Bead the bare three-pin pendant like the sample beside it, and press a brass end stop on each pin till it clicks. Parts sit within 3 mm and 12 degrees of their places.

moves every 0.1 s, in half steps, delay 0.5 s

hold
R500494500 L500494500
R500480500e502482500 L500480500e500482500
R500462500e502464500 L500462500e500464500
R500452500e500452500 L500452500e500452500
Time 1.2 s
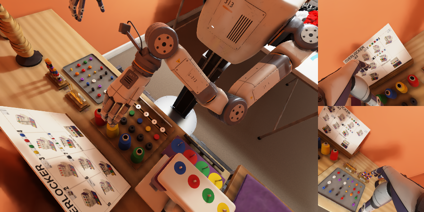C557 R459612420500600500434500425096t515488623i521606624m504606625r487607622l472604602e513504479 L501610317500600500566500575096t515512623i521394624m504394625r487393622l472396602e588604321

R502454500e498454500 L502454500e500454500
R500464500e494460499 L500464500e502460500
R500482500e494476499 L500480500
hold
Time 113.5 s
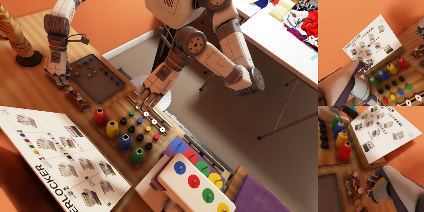C557 R436663369500600500497500400011t516534624i524560626m507559625r490541557l478541552e431620475 L525620334500600500566500575096t515512623i521394624m504394625r487393622l472396602e618605352

R500508500
R500508500t501506498
R500506500t501505499i499496499r500500501l501500501
R500506500m500499499
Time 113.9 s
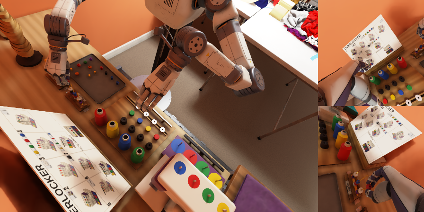C557 R436664369500600500497500400011t516534624i524560626m507559625r490541557l478541552e431620475 L525619334500600500566500575096t515512623i521394624m504394625r487393622l472396602e618604352

R500506500
R500508500r500500501l500499501
R500506500
R500504500
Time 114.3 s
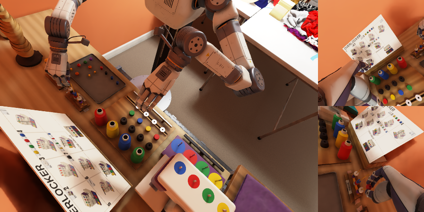C557 R436665369500600500497500400011t516533624i524560625m507559626r490542558l478541552e431621475 L525619334500600500566500575096t515512623i521394624m504394625r487393622l472396602e618604352

hold
hold
R500516500
R500532500
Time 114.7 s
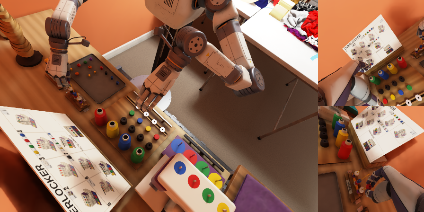C557 R436667369500600500497500400012t516533625i524560626m507560625r490542559l479540553e432621475 L525619334500600500566500575096t515512623i521394624m504394625r487393622l472396602e618604352

R500542500
R500538500
R500524502
hold
R500502500
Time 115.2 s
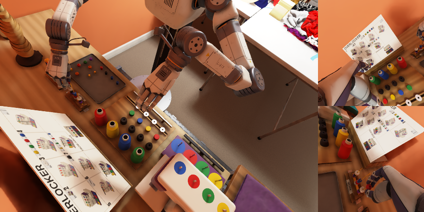C557 R436668369500600500497500400012t516533625i524560626m507560625r490542559l479540554e432621475 L525619334500600500566500575096t515512623i521394624m504394625r487393622l472396602e618604352

hold
hold
R500498500t501503499i500498499m500499500
R500496500t500501500i500500501m500500501
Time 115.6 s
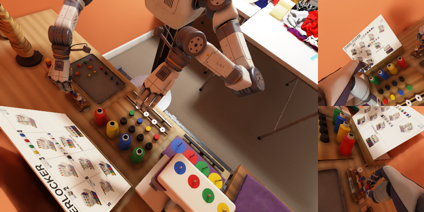C557 R436675369500600500497500400012t516533625i524560626m507560625r490542559l479540554e434624476 L525619334500600500566500575096t515512623i521394624m504394625r487393622l472396602e618605352

R500486500t500498500i500502500m500502500
R500474500t500496500i500504500m500504500
R500448500t500492500i500507499m500508499r500499502l500500501
R500424502t500494500r500500502l500500502
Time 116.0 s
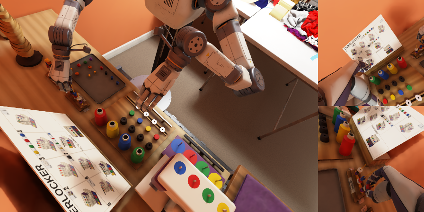C557 R436675369500600500497500400012t516533625i524560626m507560625r490542559l479540554e434624476 L525619334500600500566500575096t515512623i521394624m504394625r487393622l472396602e618605352

R505404507t500497500i500503500m500503500r499500503
R516404518r499500503l500500502
R532438547r500500502e477480537
R540480576r500500502l500500502
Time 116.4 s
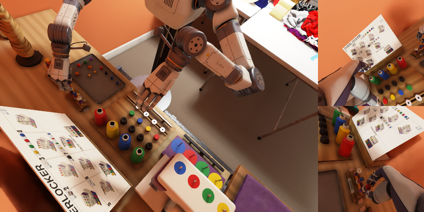C557 R436672369500600500497500400018t515530625i524564626m507563626r490542559l479540554e433623476 L525619334500600500566500575096t515512623i521394624m504394625r487393622l472396602e618605352

R521518596
R495538598l500500502
R474548599r500499501
R469552597
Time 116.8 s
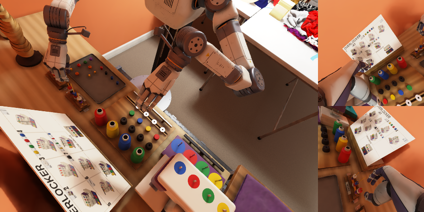C557 R438654372500600500497500400027t515526625i524568626m507568625r490542563l478540556e430618476 L525620334500600500566500575096t515512623i521394624m504394625r487393622l472396602e618604352

R469550597r500499501l501499501
R469550597
R469554595
R470560589
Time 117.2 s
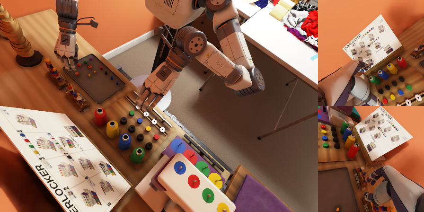C557 R441657390500600500497500400027t515526625i524568626m507567625r490542564l478540558e426619492 L525619334500600500566500575096t515512623i521394624m504394625r487393622l472396602e618604352

R479570564
R489576537
R496564514
R499544504
